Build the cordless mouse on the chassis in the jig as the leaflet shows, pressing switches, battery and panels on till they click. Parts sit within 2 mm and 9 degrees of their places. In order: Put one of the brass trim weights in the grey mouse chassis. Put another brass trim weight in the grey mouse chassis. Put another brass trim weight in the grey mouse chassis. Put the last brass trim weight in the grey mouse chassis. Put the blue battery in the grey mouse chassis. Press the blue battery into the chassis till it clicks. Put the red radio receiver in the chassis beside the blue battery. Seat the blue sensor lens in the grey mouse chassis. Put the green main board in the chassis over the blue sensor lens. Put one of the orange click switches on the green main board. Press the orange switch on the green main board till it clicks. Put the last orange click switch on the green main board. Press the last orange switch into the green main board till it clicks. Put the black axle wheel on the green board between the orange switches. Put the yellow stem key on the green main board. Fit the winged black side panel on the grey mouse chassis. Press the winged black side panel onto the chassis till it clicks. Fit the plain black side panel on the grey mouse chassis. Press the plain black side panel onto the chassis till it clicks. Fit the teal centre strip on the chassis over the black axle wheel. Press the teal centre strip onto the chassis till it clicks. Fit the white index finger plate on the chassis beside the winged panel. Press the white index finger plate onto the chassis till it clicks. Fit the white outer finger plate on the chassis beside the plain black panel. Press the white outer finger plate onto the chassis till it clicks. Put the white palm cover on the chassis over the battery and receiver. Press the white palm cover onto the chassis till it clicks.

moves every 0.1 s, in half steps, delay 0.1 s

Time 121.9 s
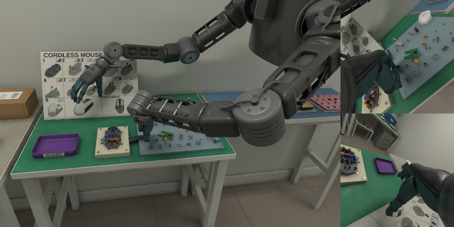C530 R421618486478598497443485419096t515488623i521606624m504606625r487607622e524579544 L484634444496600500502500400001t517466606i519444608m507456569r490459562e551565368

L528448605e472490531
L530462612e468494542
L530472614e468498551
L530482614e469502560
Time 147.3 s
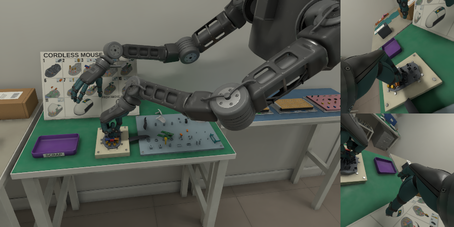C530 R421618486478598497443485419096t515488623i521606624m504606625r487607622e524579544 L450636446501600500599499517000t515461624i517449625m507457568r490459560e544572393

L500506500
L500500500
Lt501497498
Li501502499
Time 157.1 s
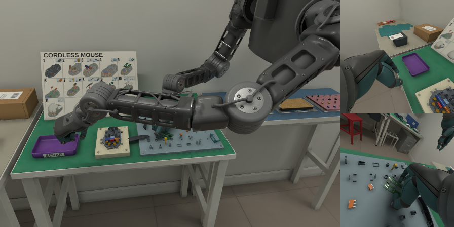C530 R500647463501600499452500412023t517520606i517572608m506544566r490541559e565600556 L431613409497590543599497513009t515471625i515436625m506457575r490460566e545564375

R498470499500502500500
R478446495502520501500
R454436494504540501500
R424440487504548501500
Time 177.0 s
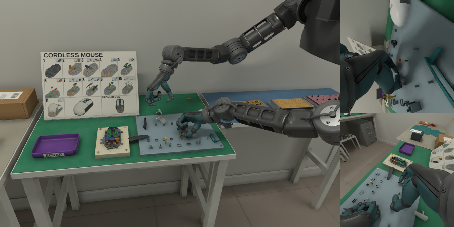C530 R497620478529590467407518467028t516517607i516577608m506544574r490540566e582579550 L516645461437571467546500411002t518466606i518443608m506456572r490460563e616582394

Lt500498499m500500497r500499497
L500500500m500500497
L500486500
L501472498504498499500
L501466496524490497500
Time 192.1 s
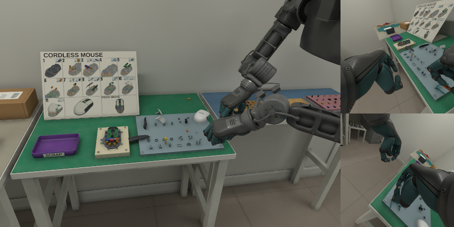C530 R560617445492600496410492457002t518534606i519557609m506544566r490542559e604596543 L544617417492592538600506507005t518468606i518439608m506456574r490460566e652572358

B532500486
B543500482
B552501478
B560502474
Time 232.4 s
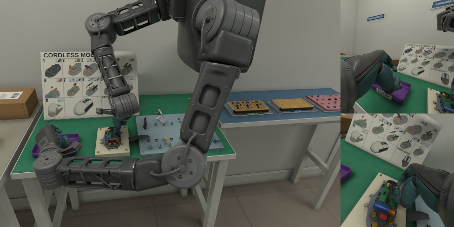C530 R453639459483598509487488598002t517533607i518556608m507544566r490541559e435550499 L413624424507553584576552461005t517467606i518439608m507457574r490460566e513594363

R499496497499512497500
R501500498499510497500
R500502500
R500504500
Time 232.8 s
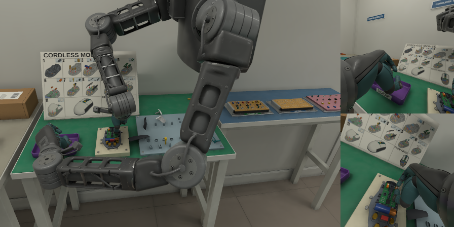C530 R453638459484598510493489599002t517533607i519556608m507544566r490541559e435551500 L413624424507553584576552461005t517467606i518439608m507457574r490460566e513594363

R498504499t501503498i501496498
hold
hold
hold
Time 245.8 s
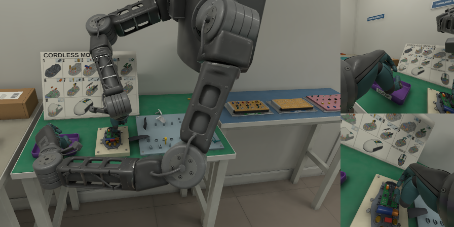C530 R453638459487598512501488599001t518534607i518556609m507544566r490541559e435552500 L413624424507553584576552461005t517467606i518439608m507457574r490460566e513595363

R500504500
R500506500
hold
hold
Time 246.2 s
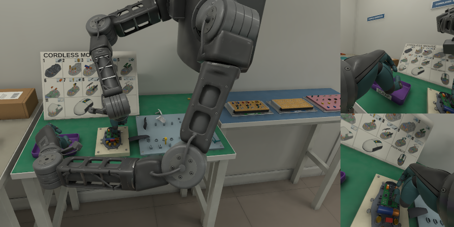C530 R453638459487598513502487599001t518534606i518557609m507544566r490541559e436552500 L413624424507553584576552461005t517467606i518439608m507457574r490460566e513594363

hold
hold
hold
hold
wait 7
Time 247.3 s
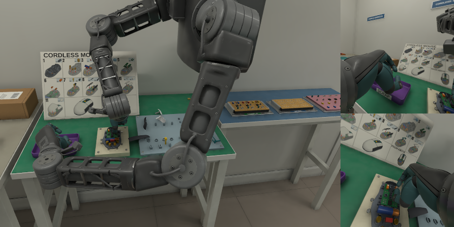C530 R453638459487598513502487599001t518534606i518557609m507544566r490541559e436552500 L413624424507553584576552461005t517467606i518439608m507457574r490460566e513594363

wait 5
R500500500
R500498500
R500498500501500496500
R500498500502498494500
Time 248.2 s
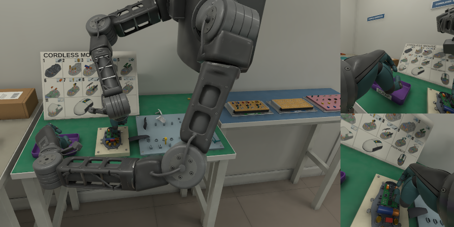C530 R453638459487598513502487599001t518534606i518557609m507544566r490541559e436552500 L413624424507553584576552461005t517467606i518439608m507457574r490460566e513595363

R500500500502498494500
R500502500
R500504500
hold
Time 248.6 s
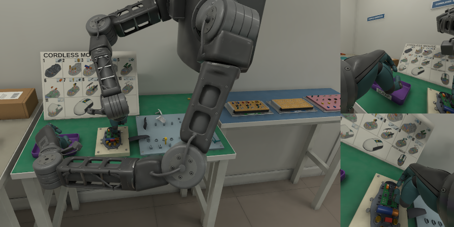C530 R453638459490599514500486599001t518534606i518557609m507544566r490541559e436552500 L413624424507553584576552461005t517467606i518439608m507457574r490460566e513594363

hold
hold
hold
hold
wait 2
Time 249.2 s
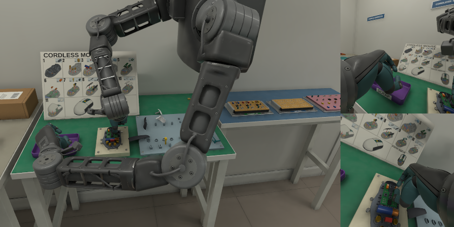C530 R453638459490599514500486599001t518534606i518557609m507544566r490541559e436552500 L413624424507553584576552461005t517467606i518439608m507457574r490460566e513594363

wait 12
Rt500502499i501495497
hold
hold
hold
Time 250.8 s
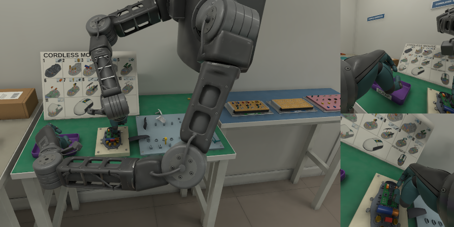C530 R453638459490599514500486599002t517534607i518556609m507544566r490541559e436552500 L413624424507553584576552461005t517467606i518439608m507457574r490460566e513594363

R500498500
hold
R498498499502500501500
hold
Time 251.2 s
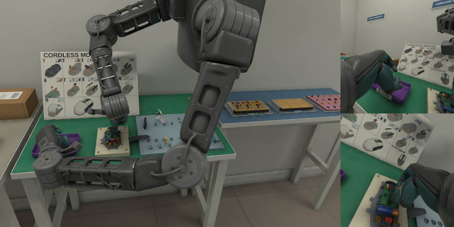C530 R453638459490599514500486599002t517533607i518556608m507544566r490541559e436552500 L413624424507553584576552461005t517467606i518439608m507457574r490460566e513594363

hold
R500502500
R500504500e500496494
hold
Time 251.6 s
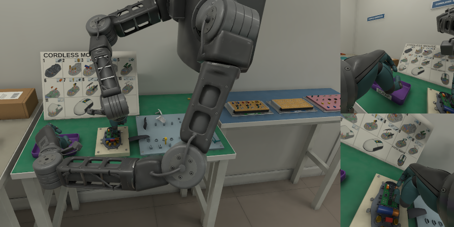C530 R452638459490598515500485599002t517533607i518556608m507544566r490541559e436552500 L413624424507553584576552461005t517467606i518439608m507457574r490460566e513594363

hold
hold
hold
hold
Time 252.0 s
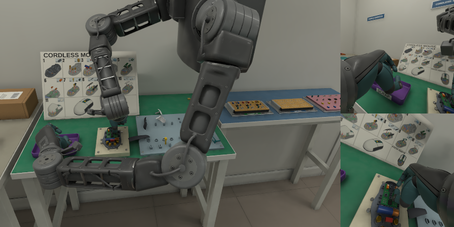C530 R452638459490598515500485599002t517534607i518556608m507544566r490541559e436552499 L413624424507553584576552461005t517467606i518439608m507457574r490460566e513595363

hold
hold
hold
hold
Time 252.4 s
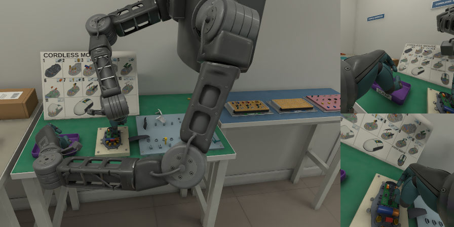C530 R452638459490598515500485599002t517534607i518556608m507544566r490541559e436552499 L413624424507553584576552461005t517467606i518439608m507457574r490460566e513595363

hold
hold
hold
hold
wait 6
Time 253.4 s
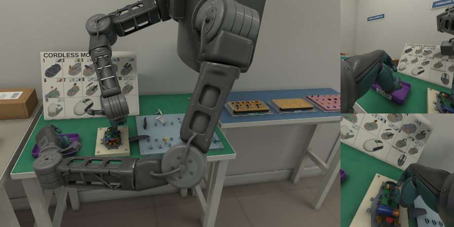C530 R452638459490598515500485599002t517534607i518556608m507544566r490541559e436552499 L413624424507553584576552461005t517467606i518439608m507457574r490460566e513595363

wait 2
R500500500
R500498500
R500498500502498501500
hold
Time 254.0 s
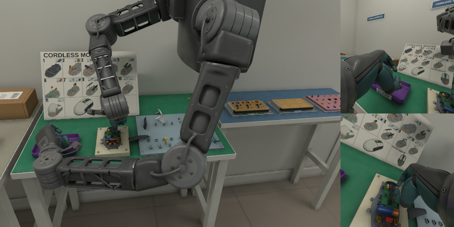C530 R452638459490598515500485599002t517533607i518556608m507544566r490541559e435551499 L413624424507553584576552461005t517467606i518439608m507457574r490460566e513595363

hold
R500502500
R499504502
R500504500
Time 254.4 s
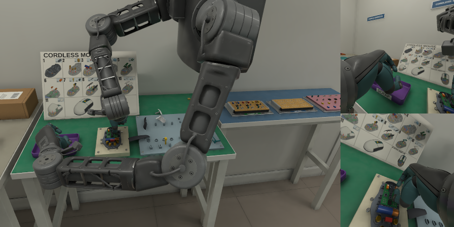C530 R452638459489598515499484599002t517533607i518556608m507544566r490541559e436551499 L413624424507553584576552461005t517467606i518439608m507457574r490460566e513595363

hold
hold
hold
hold
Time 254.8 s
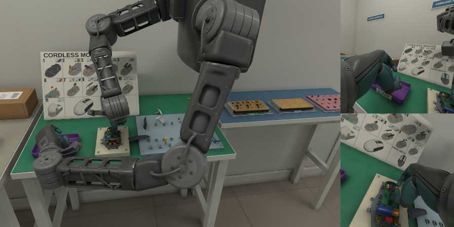C530 R452638459489598515499484599002t517534607i518556608m507544566r490541559e436552499 L413624424507553584576552461005t517467606i518439608m507457574r490460566e513595363

hold
hold
hold
hold
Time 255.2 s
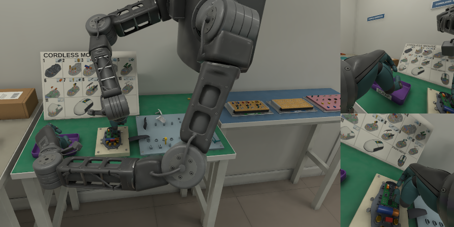C530 R452638459489598515499484599002t517534607i518556608m507544566r490541559e436552499 L413624424507553584576552461005t517467606i518439608m507457574r490460566e513595363

hold
hold
hold
hold
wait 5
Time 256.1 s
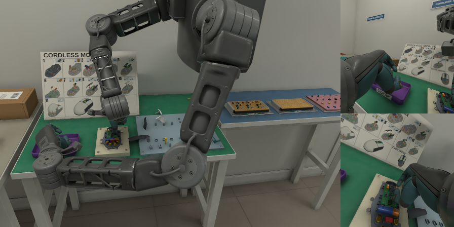C530 R452638459489598515499484599002t517534607i518556608m507544566r490541559e436552499 L413624424507553584576552461005t517467606i518439608m507457574r490460566e513595363

hold
hold
hold
R500500500
R500498500
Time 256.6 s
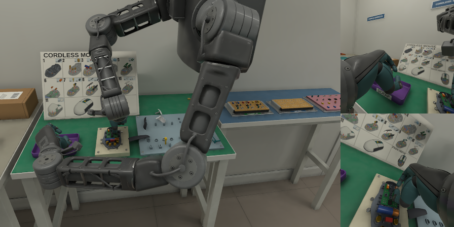C530 R452638459489598515499484599002t517534607i518556608m507544566r490541559e436552499 L413624424507553584576552461005t517467606i518439608m507457574r490460566e513595363

R500498500501498498500
R500498500503498497500
R500500500
R500502500
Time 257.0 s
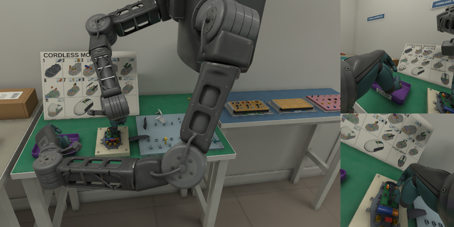C530 R452638459490598516498484599002t517533607i518556608m507544566r490541559e436551499 L413624424507553584576552461005t517467606i518439608m507457574r490460566e513595363

R500504500
R500504500
R500504500
hold
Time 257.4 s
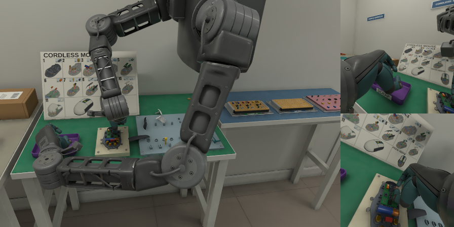C530 R452638459491598517498483599002t517533607i518556608m507544566r490541559e436552498 L413624424507553584576552461005t517467606i518439608m507457574r490460566e513595363

hold
hold
hold
hold
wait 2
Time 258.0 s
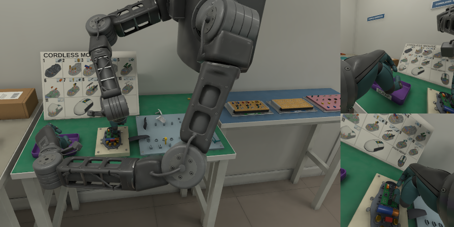C530 R452638459491598517498483599002t517534606i518557608m507544566r490541559e436552498 L413624424507553584576552461005t517467606i518439608m507457574r490460566e513595363

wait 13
R500500500
R500498500
hold
R500498500503500499500t500503498i501496499
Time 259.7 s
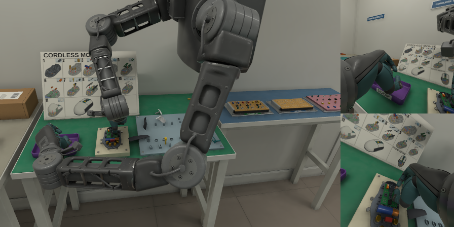C530 R452638459491598517498483599002t517533607i518556608m507544566r490541559e436552498 L413624424507553584576552461005t517467606i518439608m507457574r490460566e513595363

R500500500
R500502500
R500504500
R500504500
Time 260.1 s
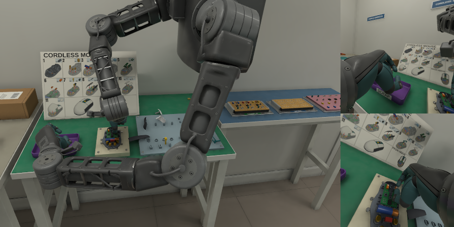C530 R452638459491598518498482598001t517534607i519556609m507544566r490541559e436552498 L413624424507553584576552461005t517467606i518439608m507457574r490460566e513595363

hold
hold
hold
hold
hold
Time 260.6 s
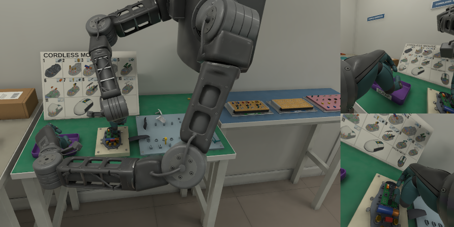C530 R452638459491598518498482598001t517534606i519557609m507544566r490541559e436552498 L413624424507553584576552461005t517467606i518439608m507457574r490460566e513595363

hold
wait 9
Ri500495497
hold
hold
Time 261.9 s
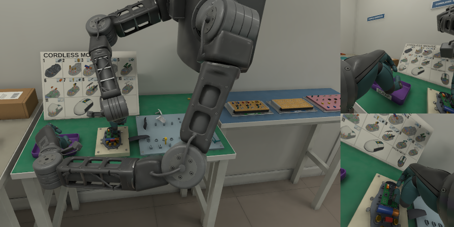C530 R452638459491598518498482598001t517534606i518557609m507544566r490541559e436552498 L413624424507553584576552461005t517467606i518439608m507457574r490460566e513595363

hold
hold
R500500500
R500498500
R500498500504500499500
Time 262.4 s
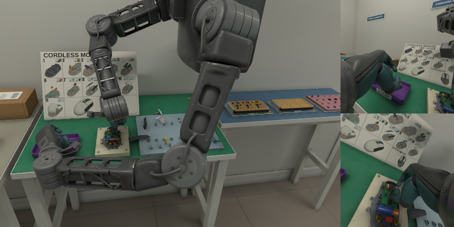C530 R452638459491598518498482598001t517534606i518557609m507544566r490541559e436552498 L413624424507553584576552461005t517467606i518439608m507457574r490460566e513595363

R500498500508498496500
R501500498
R501502498
R500504500
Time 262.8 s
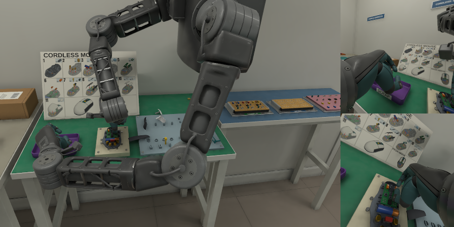C530 R452638459493598521497479598001t517534606i518556609m507544566r490541559e436552497 L413624424507553584576552461005t517467606i518439608m507457574r490460566e513595363

hold
hold
hold
hold
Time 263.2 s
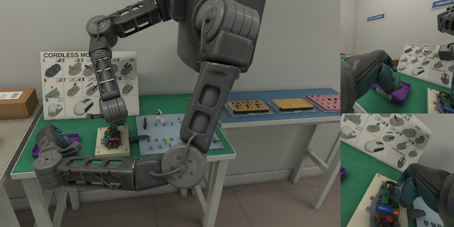C530 R452638459493598521497479598001t517534606i518557609m507544566r490541559e437552497 L413624424507553584576552461005t517467606i518439608m507457574r490460566e513595363

hold
hold
hold
R500502500
hold
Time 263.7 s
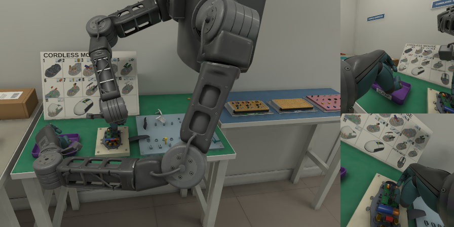C530 R452638459493598521497479598001t517534606i518557609m507544566r490541559e437552497 L413624424507553584576552461005t517467606i518439608m507457574r490460566e513595363

hold
Rt500501499i501494496
hold
hold
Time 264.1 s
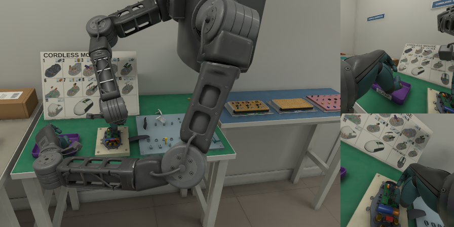C530 R452638459493598521497479598001t517534606i518557609m507544566r490541559e437552497 L413624424507553584576552461005t517467606i518439608m507457574r490460566e513595363

hold
hold
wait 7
R500500500
R500498500
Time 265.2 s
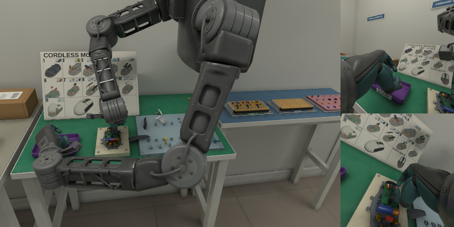C530 R452638459493598521497479598001t517534606i518557609m507544566r490541559e437552497 L413624424507553584576552461005t517467606i518439608m507457574r490460566e513595363

R500498500503500497500
R502498501504500493500
R502500501502500492500
hold
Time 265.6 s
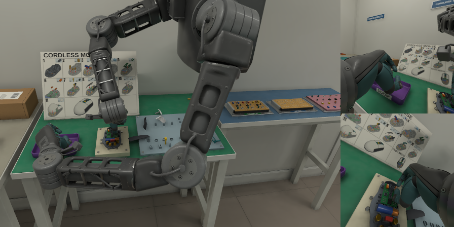C530 R453638459496597523496477597001t518534607i518556609m507544566r490541559e437553496 L413624424507553584576552461005t517467606i518439608m507457574r490460566e513595363

R500504500
R500504500
hold
hold
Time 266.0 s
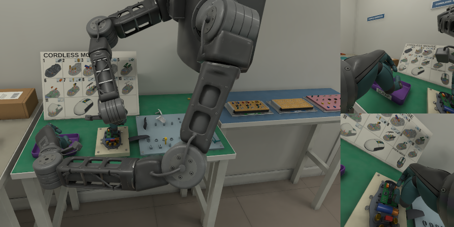C530 R453638459497597522496477597001t518533607i518556608m507544566r490541559e437553497 L413624424507553584576552461005t517467606i518439608m507457574r490460566e513595363

hold
R500502500
hold
hold
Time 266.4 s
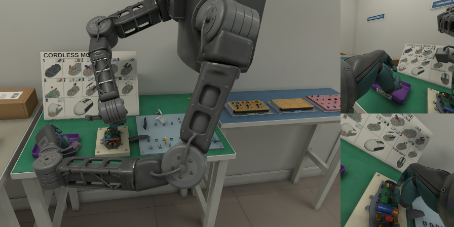C530 R453638459497597522496477597002t518533607i518556608m507544566r490541559e437553497 L413624424507553584576552461005t517467606i518439608m507457574r490460566e513595363

hold
hold
hold
hold
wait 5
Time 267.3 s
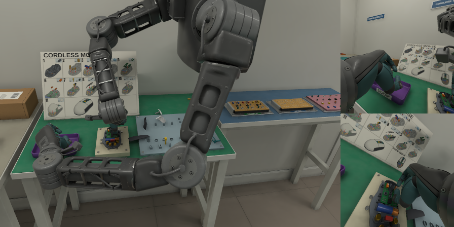C530 R453638459497597522496477597002t518533607i518556608m507544566r490541559e437553497 L413624424507553584576552461005t517467606i518439608m507457574r490460566e513595363

hold
hold
hold
hold
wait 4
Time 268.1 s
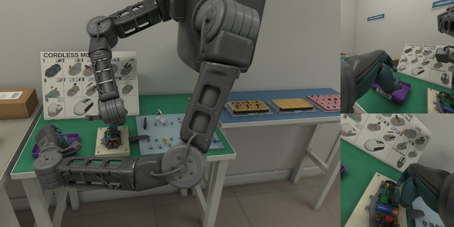C530 R453638459497597522496477597002t518533607i518556608m507544566r490541559e437553497 L413624424507553584576552461005t517467606i518439608m507457574r490460566e513595363

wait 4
R500500500
R500496500
R500494500
R500492500
hold
